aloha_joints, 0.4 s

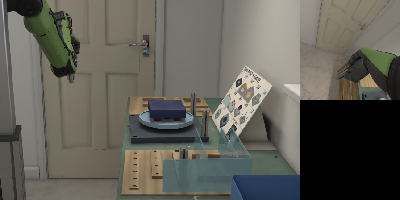R joints 30 19 100 -98 28, 590 -316 282, 0 0 -100, 84 -53 0, 18, tips 15 28 124, 24 61 125, 8 61 125, -10 44 55. Torso joints 821. Base. Camera -1412 -262 627, 94 -21 -27, -21 -98 1
[0.524, 0.328, 1.740, -1.703, 0.481, 0.19, 0.015, 0.028, 0.124, 0.024, 0.061, 0.125, 0.008, 0.061, 0.125, -0.010, 0.044, 0.055, 0.821, 0.000, 0.000, 0.000]

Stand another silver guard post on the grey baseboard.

[0.434, 0.475, 1.722, -1.706, 0.760, 0.03, 0.016, 0.051, 0.117, 0.022, 0.052, 0.122, 0.006, 0.048, 0.119, -0.010, 0.044, 0.055, 0.821, 0.000, 0.000, 0.000]
